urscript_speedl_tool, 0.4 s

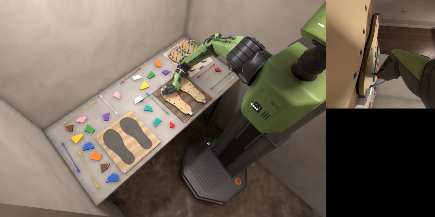R 18 1052 713, -83 49 -24, 18 -18 -97, 0, tips 12 43 125, 16 56 126, 7 44 67, -10 42 59. Base. Camera 1105, 1 87 49, 100 -1 0

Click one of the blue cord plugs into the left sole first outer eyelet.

speedl(in_tool([-0.002, -0.001, 0.000, -0.01, -0.01, 0.00]), a=5)
rq_move(245)
set_thumb([-0.002, -0.047, 0.005])
set_index([-0.006, 0.040, 0.005])
set_middle([0.000, 0.000, 0.018])
set_ring([0.000, -0.004, 0.017])
set_base([0.000, 0.000, 0.000])
